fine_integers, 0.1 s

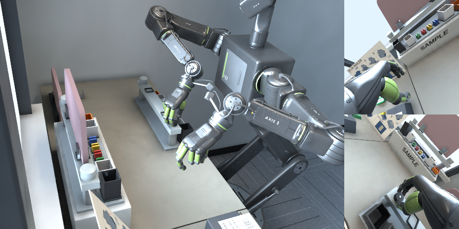R 330 2 128, 1 0 -100, 89 46 1, 20, tips 15 31 124, 25 66 125, 6 66 125, -10 40 59, -21 40 53. L 412 361 224, 0 1 -100, -99 -13 0, 51, tips 15 -14 124, 24 -80 125, 6 -80 125, -10 -41 66, -21 -39 60. Base. Camera 793 1056 879, -33 -78 -53, -94 33 10
32998,154,12775,16293,26803,71,1974,1512,3120,12370,2492,6626,12470,634,6561,12495,-962,4004,5897,-2117,4013,5345,41182,36107,22410,-23535,20710,113,5078,1507,-1392,12447,2386,-7986,12510,619,-7954,12544,-975,-4055,6551,-2142,-3911,5959,0,0,0

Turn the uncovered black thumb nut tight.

32984,339,12698,20998,23285,34,484,2026,6731,10512,2139,4936,11892,571,4735,11589,-964,4104,5668,-2108,4096,5200,41203,36205,22364,-23543,20711,112,5134,1490,-1325,12424,2399,-8002,12524,622,-7959,12540,-978,-4052,6524,-2104,-3920,5913,-2,3,0
